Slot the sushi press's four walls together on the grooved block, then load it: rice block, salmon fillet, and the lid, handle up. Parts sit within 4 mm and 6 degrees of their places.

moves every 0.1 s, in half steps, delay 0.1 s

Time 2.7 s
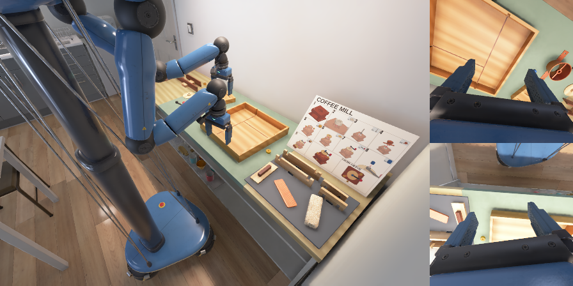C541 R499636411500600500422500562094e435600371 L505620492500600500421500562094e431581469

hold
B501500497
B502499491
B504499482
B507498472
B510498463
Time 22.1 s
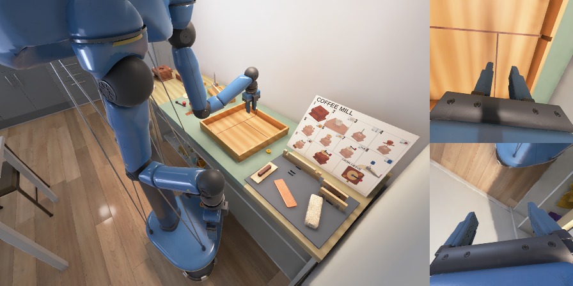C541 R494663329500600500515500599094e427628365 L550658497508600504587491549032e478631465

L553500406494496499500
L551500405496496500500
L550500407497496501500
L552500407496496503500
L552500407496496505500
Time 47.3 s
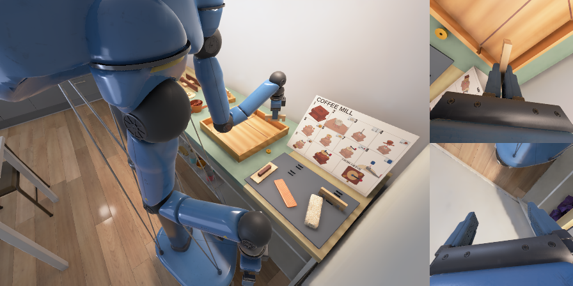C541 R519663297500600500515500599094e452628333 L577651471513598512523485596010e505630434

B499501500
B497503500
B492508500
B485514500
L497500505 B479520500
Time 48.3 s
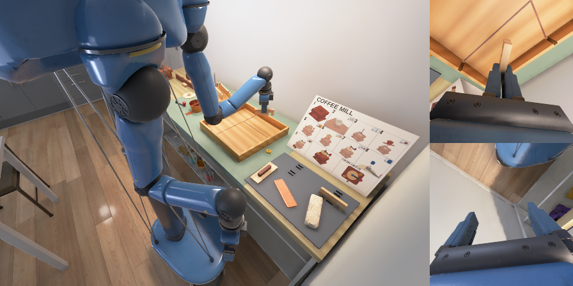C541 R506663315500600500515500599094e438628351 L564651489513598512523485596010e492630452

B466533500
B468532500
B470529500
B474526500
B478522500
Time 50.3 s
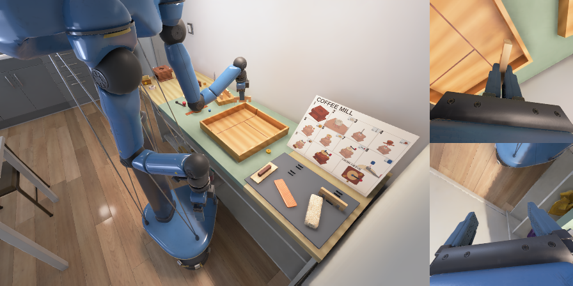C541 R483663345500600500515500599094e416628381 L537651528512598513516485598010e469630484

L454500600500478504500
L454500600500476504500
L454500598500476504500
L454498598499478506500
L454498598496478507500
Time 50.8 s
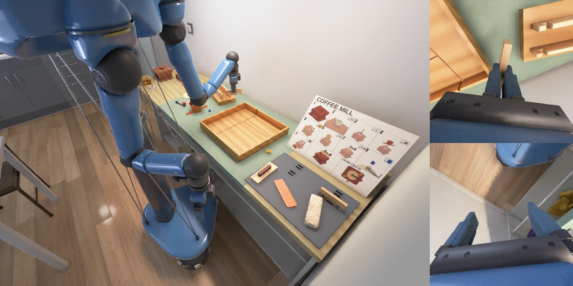C541 R483663345500600500515500599094e416628381 L525651555505599514495486599010e472628494

L453498597495476506500
L453500597496476505500
L455500596497478505500
L455498596498480504500
L456498599502484501500
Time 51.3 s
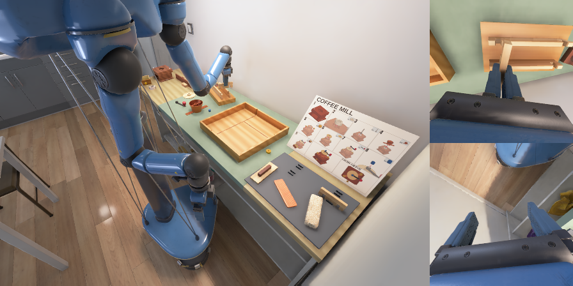C541 R483663345500600500515500599094e416628381 L512651582497600510474490596010e476621511

L456502599503488499500
L458504595502490501500
L463506584502494501500
L470508570
L479510548503498499500
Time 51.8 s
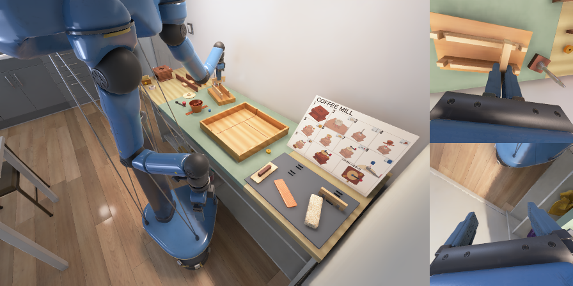C541 R483663345500600500515500599094e416628381 L501652606496599509464490593010e475611529

L490510526
L497506510
hold
hold
hold
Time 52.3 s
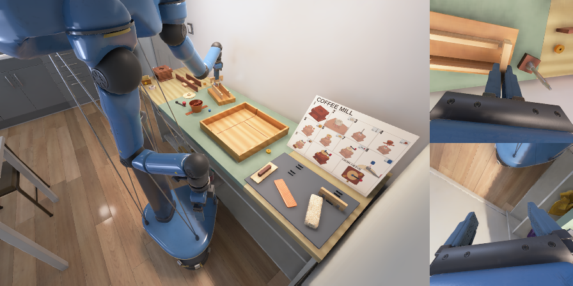C541 R483663345500600500515500599094e416628381 L497654615496599510462489592010e474607534

hold
hold
hold
L501498498
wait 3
L499508502
L499516502
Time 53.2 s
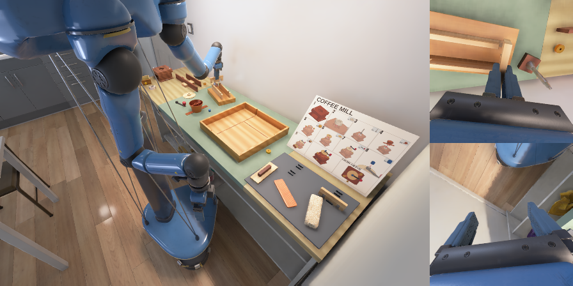C541 R483663345500600500515500599094e416628381 L497654615496599510462489592010e474607534

L500518500
L498518499
L498518499
L500518500
L501518498
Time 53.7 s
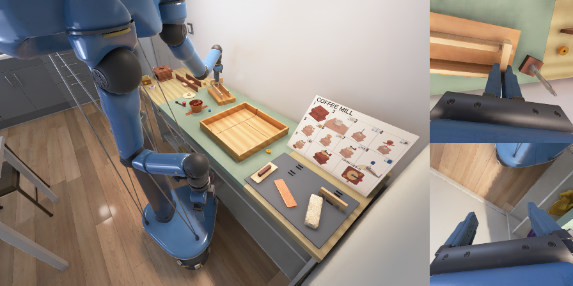C541 R483663345500600500515500599094e416628381 L496659615496599510463489592010e474608533

L501518498
L501520498
L501520498
L500520500
L500520500
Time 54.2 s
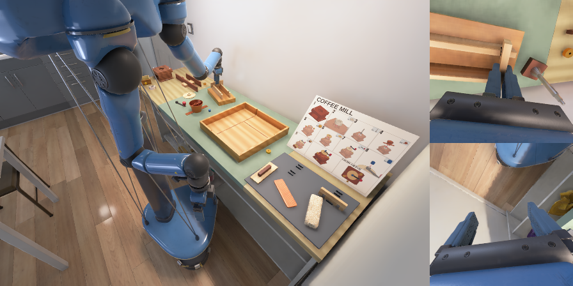C541 R483663345500600500515500599094e416628381 L497664615496599510462489592010e474608533

L498514499
hold
hold
hold
L502510501494500499500
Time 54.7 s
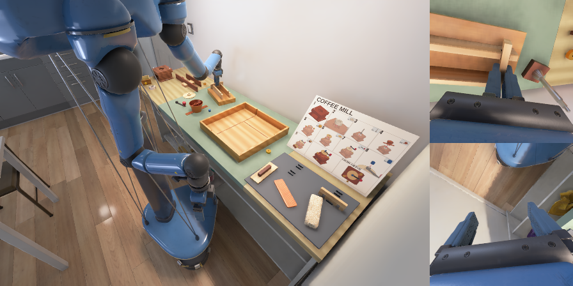C541 R483663345500600500515500599094e416628381 L496667615496599510462489592010e474608533

L502518501488500497500
L500518500487500496500
L500514500487500494500
L502508501493500496500
hold
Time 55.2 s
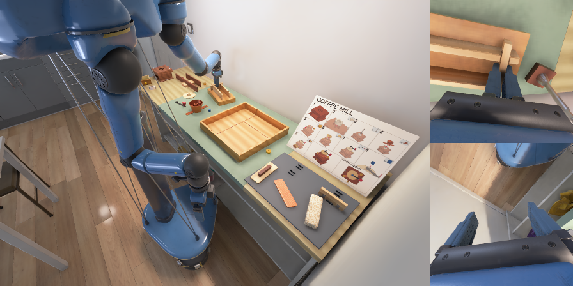C541 R483663345500600500515500599094e416628381 L496670615499600501462499593010e474603539

hold
hold
L501508498498500499521
hold
L501508498500500500500
hold
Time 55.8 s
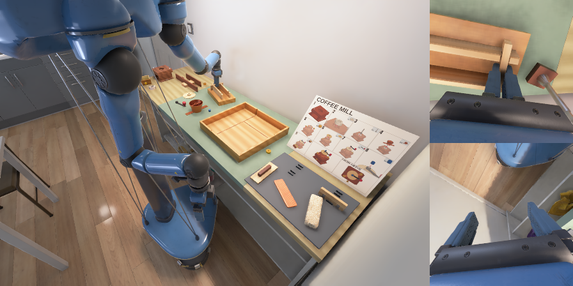C541 R483663345500600500515500599094e416628381 L496670615500600500462500593018e474602539

hold
hold
L500488500
L500472500
L502462496
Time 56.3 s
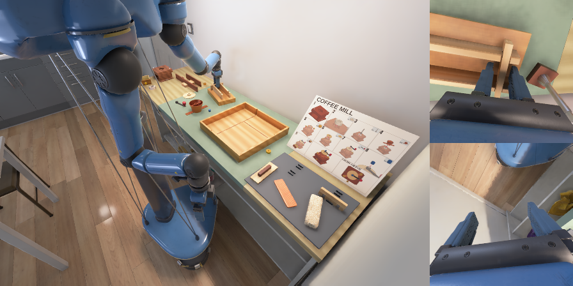C541 R483663345500600500515500599094e416628381 L497669615500600500462500593031e474602539

L506460487
L514464467
L524472441500502500500
L531482419500504500500
L536488408500508500500
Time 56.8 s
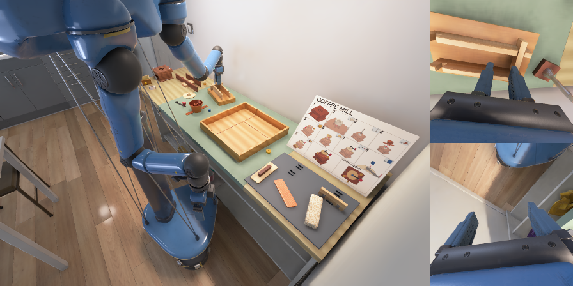C541 R483663345500600500515500599094e416628381 L501660605500600501463499593031e474609532

L538492403498510499500
L538496403497512501500
L538500403497516501500
L538502403500520500500
L539502406501520498500
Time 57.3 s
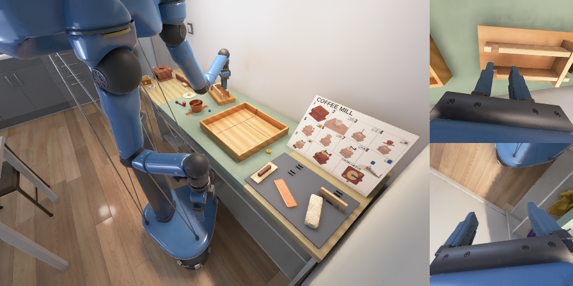C541 R483663345500600500515500599094e416628381 L511658579500600500475500597031e475621513

L539500406504520497500
L540500404504522495500
L540500404504522495500
L539500406503520495500
L539502406502520496500
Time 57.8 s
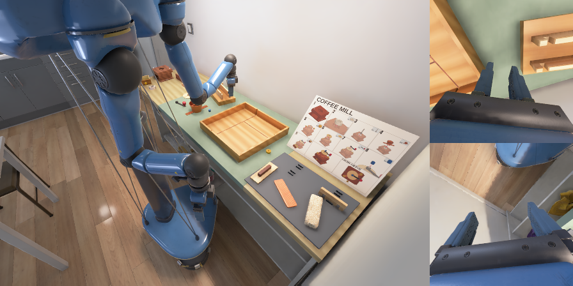C541 R483663345500600500515500599094e416628381 L522658552503600505495495600031e472628495

L539502406501522498500
L539500406501522498500
L540500404499520497500
L540500404499520497500
L536500413499520497500
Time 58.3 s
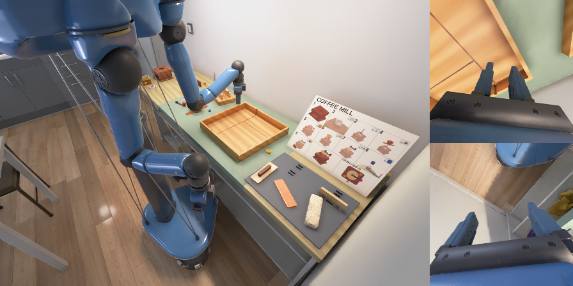C541 R483663345500600500515500599094e416628381 L534659526506600505515494599031e468630484

L531500424498518499500
L524500443498512499500
L516500463498508499500
L510500480
L504500493498502499500
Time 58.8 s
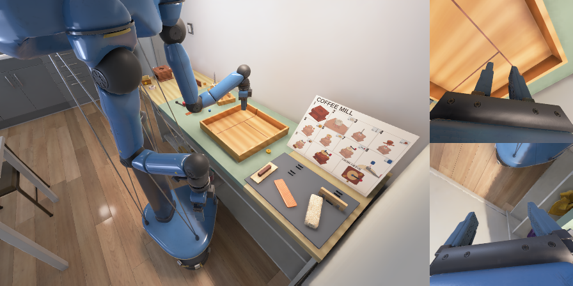C541 R483663345500600500515500599094e416628381 L540659510508600504527494596031e467631480

hold
hold
hold
B502498500
B508492500
B515485500
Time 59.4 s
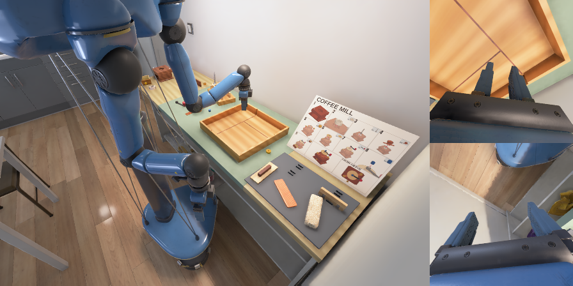C541 R483663345500600500515500599094e416628380 L540659509508600503527494596031e467631479

B523478500
B529471500
B534466500
B536464500
B538463500
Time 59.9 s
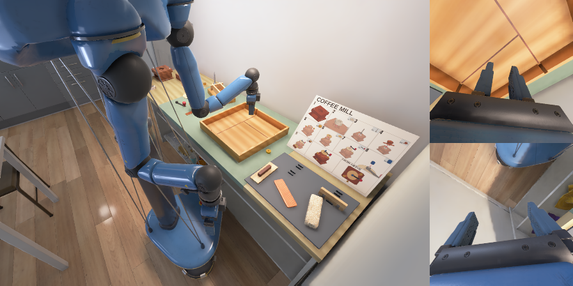C541 R494663330500600500515500599094e427628365 L552659494508600503527495596031e478631465

B537464500
B535466500
B531470500
B526474500
B519481500
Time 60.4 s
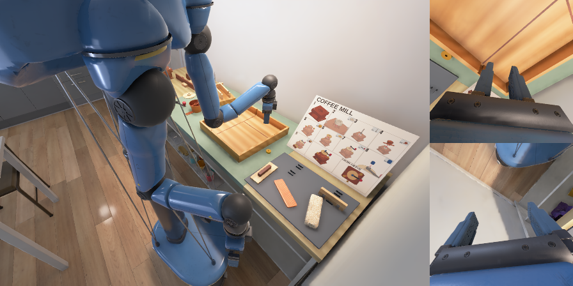C541 R512664307500600500515500599094e444628343 L569659472508600504527494596031e495631442

B512488500
hold
hold
hold
hold
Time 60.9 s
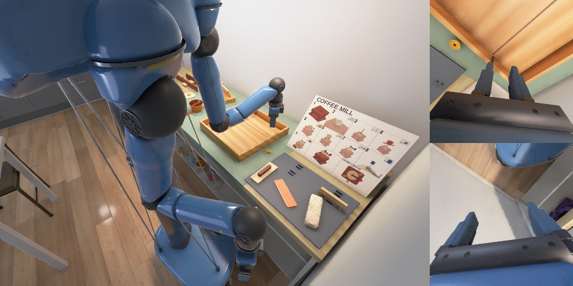C541 R516664301500600500515500599094e449628337 L574659465508600504527494596031e500631436

hold
hold
hold
hold
hold
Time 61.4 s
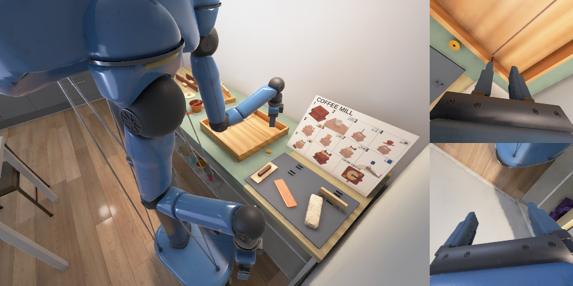C541 R516664301500600500515500599094e449628337 L574659465508600504528494596031e500631436

hold
L504500491500502500500
L510500476500506500500
L517498455500510500500
L524498436500514500500
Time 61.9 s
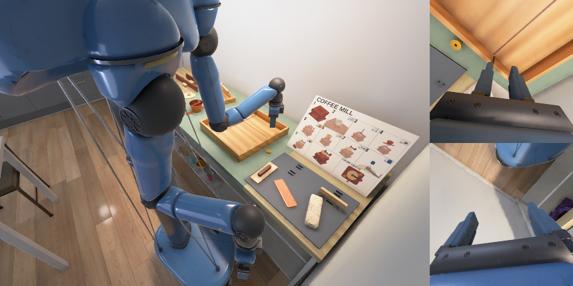C541 R516663301500600500515500599094e449628337 L574659463508600503529494595031e500631436

L532500420497518501500
L537500407497520501500
L538500403499520502500
L539500401499520502500
L539498401499522502500
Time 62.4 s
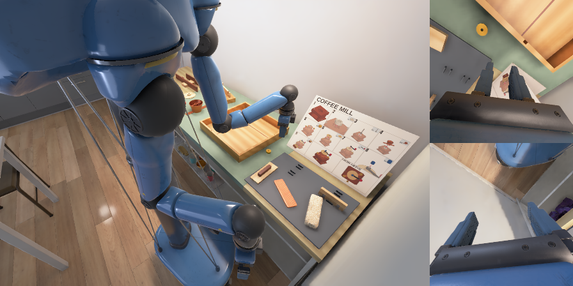C541 R516663301500600500515500599094e449628337 L583659441507600502545495589031e505630433

L537498402498522504500
L537500402497522505500
L537500402499522506500
L537500402499522506500
L538498403500520504500
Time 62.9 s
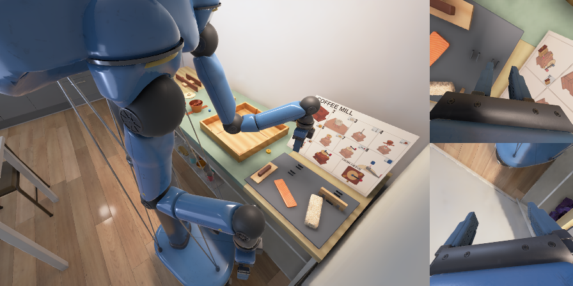C541 R516663301500600500515500599094e449628337 L594659413503600500563498578031e518627426

L538498403501520503500
L538498403499520502500
L538500403498518499500
L538502403498514499500
L538504403498512499500
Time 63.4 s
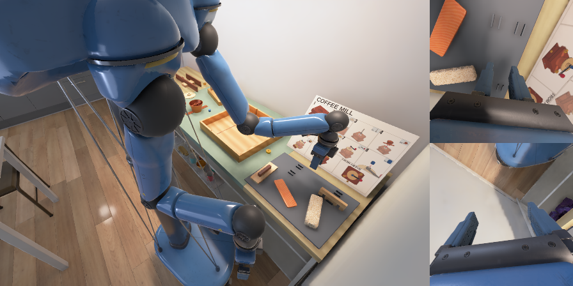C541 R516663301500600500515500599094e449628337 L605659386500600501576500565031e532618414

L539506406498508499500
L534512416498504499500
L528516434
L518518460501502498500
L510516480
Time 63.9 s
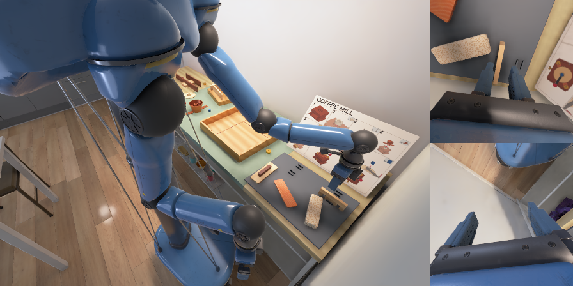C541 R516663301500600500515500599094e449628337 L614662362500600500581500559031e544605400

L504510493498500499500
hold
hold
hold
L500508500
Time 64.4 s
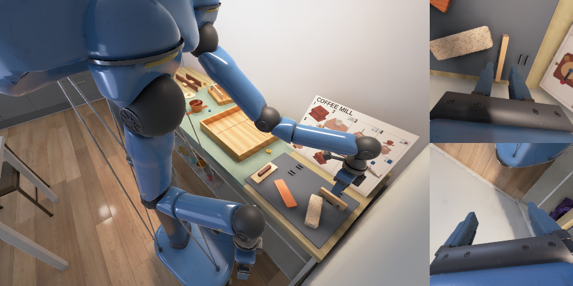C541 R516663301500600500515500599094e449628337 L615664359500600500581500559031e546603398

L500518500
L500534500
L500546500
L497546501
L498540499
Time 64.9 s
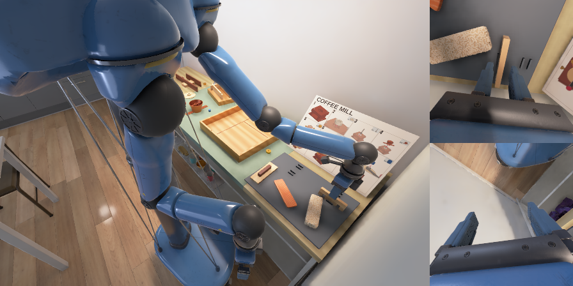C541 R516663301500600500515500599094e449628337 L615671359500600500581500559031e546602398

L500530500
L500520500
hold
L500502500
hold
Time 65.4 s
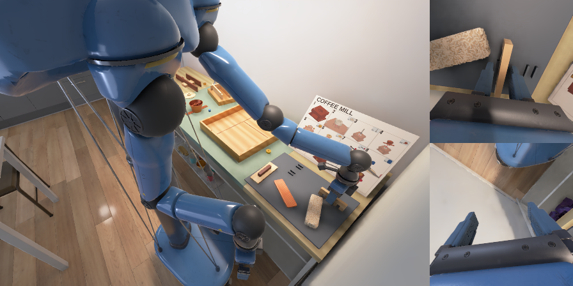C541 R516663301500600500515500599094e449628337 L615679359500600500581500559031e548601397

hold
L500498500500500500469
hold
hold
hold
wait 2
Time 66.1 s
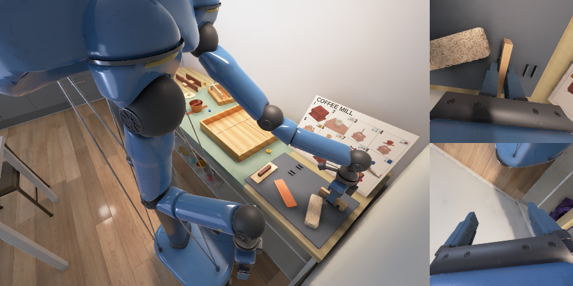C541 R516663301500600500515500599094e449628337 L615679359500600500581500559011e548601397

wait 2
L500498500
L500486500
L499470502
L497450505
L493434514
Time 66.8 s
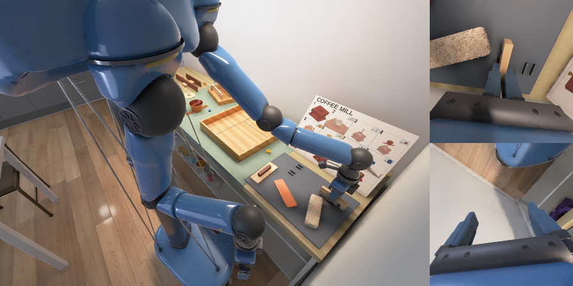C541 R516663301500600500515500599094e449628337 L615675359500600500581500559010e547602398

L481430540500498500500
L468434565500496500500
L459450584501494503500
L455468596501490503500
L454484600501488503500
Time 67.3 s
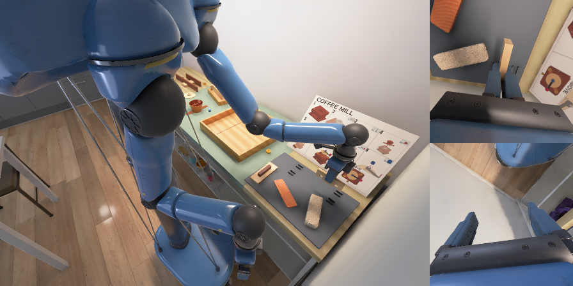C541 R516663301500600500515500599094e449628337 L609658372501600500579500561010e538613407

L453492602499486502500
L454498600497482496500
L455500601497480492500
L455500601498480490500
L455500601498478490500
